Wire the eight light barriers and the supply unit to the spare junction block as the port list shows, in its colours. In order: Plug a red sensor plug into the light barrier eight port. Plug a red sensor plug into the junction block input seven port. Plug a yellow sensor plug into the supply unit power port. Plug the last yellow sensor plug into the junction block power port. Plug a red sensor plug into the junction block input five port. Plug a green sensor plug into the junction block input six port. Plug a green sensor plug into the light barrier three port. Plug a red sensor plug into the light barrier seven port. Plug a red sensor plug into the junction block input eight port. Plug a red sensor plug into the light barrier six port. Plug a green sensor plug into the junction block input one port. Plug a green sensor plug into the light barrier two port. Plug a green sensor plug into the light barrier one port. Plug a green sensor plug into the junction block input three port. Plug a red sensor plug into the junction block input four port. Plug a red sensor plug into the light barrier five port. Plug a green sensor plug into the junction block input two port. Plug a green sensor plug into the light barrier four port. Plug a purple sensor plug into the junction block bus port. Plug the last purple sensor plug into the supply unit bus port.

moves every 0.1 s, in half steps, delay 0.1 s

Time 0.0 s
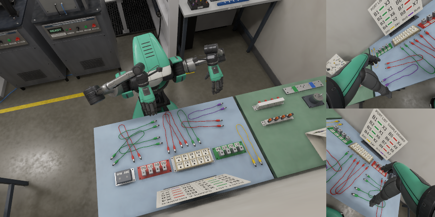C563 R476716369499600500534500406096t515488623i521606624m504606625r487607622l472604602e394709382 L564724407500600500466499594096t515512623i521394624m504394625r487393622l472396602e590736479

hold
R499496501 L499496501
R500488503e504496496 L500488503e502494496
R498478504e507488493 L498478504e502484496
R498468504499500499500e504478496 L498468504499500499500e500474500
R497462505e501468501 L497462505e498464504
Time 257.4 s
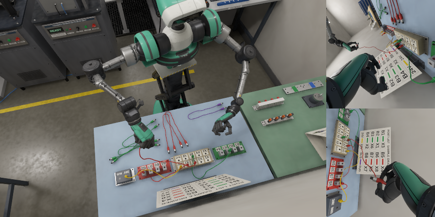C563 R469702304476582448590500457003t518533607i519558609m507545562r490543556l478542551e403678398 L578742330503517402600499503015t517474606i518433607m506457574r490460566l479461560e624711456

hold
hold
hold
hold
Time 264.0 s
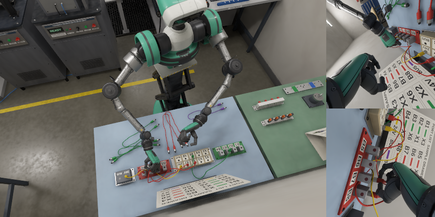C563 R471777287463546420589494456001t515534606i520557608m507545563r490543556l478542551e419709389 L526737314498517402600500498015t517474606i518433607m506457574r490460566l479461560e598710428

R495528507
R494536505r500500499
Rt507521488m500500499
R496528504t506521488
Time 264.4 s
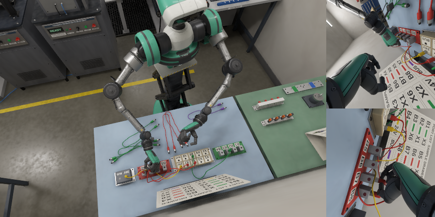C563 R471778287463546419589493455001t513535605i519557608m507545563r490543556l478542551e420711389 L526736315498517401600500498015t517474606i518433607m506457574r490460566l479461560e597710428

R497518503
R500508503
R500502503
R501498501
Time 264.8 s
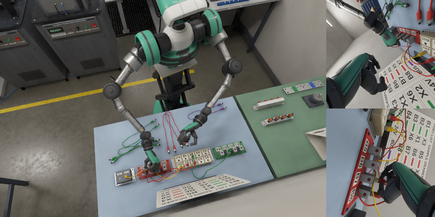C563 R471778287463547420589494456001t514535605i519557608m507545562r490543556l478542551e419710389 L526737314498517402600500498015t517474606i518433607m506457574r490460566l479461560e597710428

R501498501
hold
hold
R500492500t505518490i503481488
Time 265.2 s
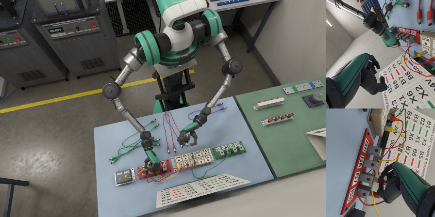C563 R471778287463547420589495456001t514535606i519557608m507545562r490543556l478542551e419709389 L526737314498517402600500498015t517474606i518433607m506457574r490460566l479461560e597710428

R499484501t504514493i502485491m500501499r499501499l500500499
R499474501t504509496i502489494m500501498r499501498l500501498
R500468500t503507497i501490495l500501499
R501472501t502506497i499491495m500499500r500501500
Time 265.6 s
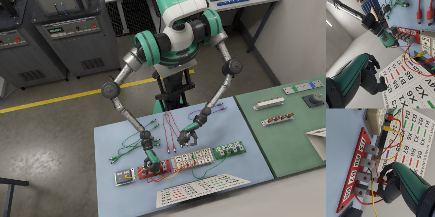C563 R471773287463547420590495456002t515534606i522557609m507546561r489544554l477543549e417707389 L526737314498517402600500498015t517474606i518433607m506457574r490460566l479461560e597710428

R500480500r500500501l501499501
R500488500i500491495m500500501
Rm500500501
hold
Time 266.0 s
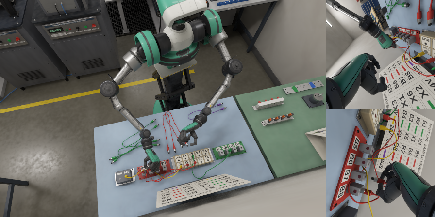C563 R471771287463547420590495456002t516534606i518558609m507545562r490543555l478542550e416705389 L526737314498517402600500498015t517474606i518433607m506457574r490460566l479461560e597710428

hold
Ri502491495
hold
R497504503t501506497
R493512507501500501500
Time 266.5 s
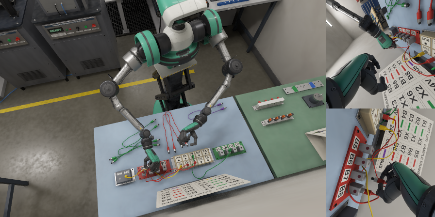C563 R471771287463547420590495456002t516534606i519558609m507545562r490543555l478542550e416705389 L526737314498517402600500498015t517474606i518433607m506457574r490460566l479461560e597710428

R491514508503500506500
R493512507503500506500
R497510503503500503500
R499514501501500501500
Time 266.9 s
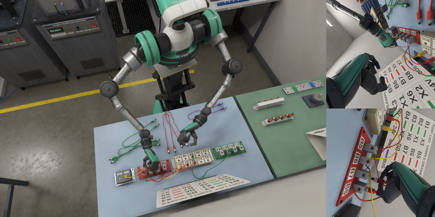C563 R469774288462547420590498456002t515534606i519558609m507545562r490543555l478542550e416706389 L526737314498517402600500498015t517474606i518433607m506457574r490460566l479461560e597710428

R500512500
R501508501
R507502496
R521500487
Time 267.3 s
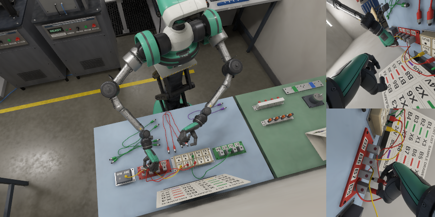C563 R470775288462547420590498456002t515534606i519558609m507545562r490543555l478542550e417707389 L526737314498517402600500498015t517474606i518433607m506457574r490460566l479461560e597710428

R529500479
R534500475
R525498480
R513498491
